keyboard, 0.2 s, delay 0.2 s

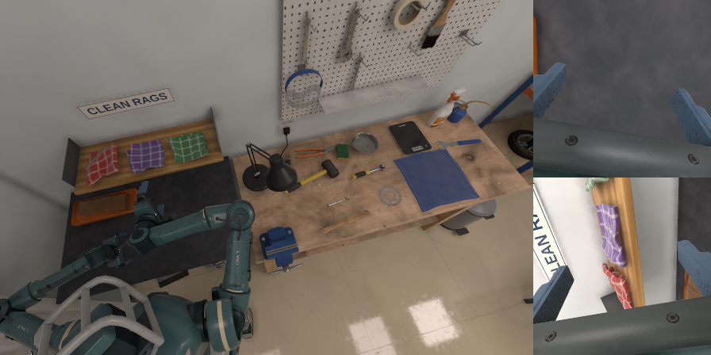R -451 815 368, -24 40 88, 16 91 -38, 110. L -683 1109 250, -11 93 36, 26 38 -89, 110. Base. Camera 1218, -4 88 47, 100 4 0

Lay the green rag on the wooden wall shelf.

esc
